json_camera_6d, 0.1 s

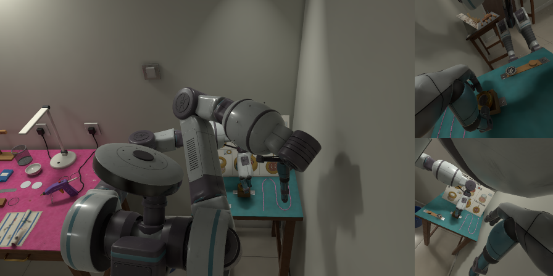R 253 138 1050, 7 79 60, 19 -60 77, 119, tips 21 -14 152, 30 130 154, 6 130 155. L 171 226 1506, 9 79 60, -15 -58 80, 25, tips 24 -26 134, 25 -89 135, 8 -56 79. Base. Camera 1145, -8 -79 -60
{"right": {"position": [0.253, 0.138, 1.050], "rotation": [-0.978, -0.060, 0.200, 0.195, -0.605, 0.772], "gripper": 0.119, "thumb": [0.021, -0.014, 0.152], "index": [0.030, 0.130, 0.154], "middle": [0.006, 0.130, 0.155]}, "left": {"position": [0.171, 0.226, 1.506], "rotation": [-0.984, 0.165, -0.067, -0.152, -0.584, 0.797], "gripper": 0.025, "thumb": [0.024, -0.026, 0.134], "index": [0.025, -0.089, 0.135], "middle": [0.008, -0.056, 0.079]}, "base": [0.000, 0.000, 0.000]}

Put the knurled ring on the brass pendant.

{"right": {"position": [0.252, 0.138, 1.049], "rotation": [-0.978, -0.060, 0.199, 0.194, -0.605, 0.772], "gripper": 0.119, "thumb": [0.021, -0.014, 0.152], "index": [0.030, 0.130, 0.154], "middle": [0.006, 0.130, 0.155]}, "left": {"position": [0.170, 0.227, 1.506], "rotation": [-0.990, 0.130, -0.045, -0.114, -0.597, 0.794], "gripper": 0.010, "thumb": [0.024, -0.032, 0.132], "index": [0.026, -0.082, 0.134], "middle": [0.008, -0.055, 0.080]}, "base": [0.000, 0.000, 0.000]}
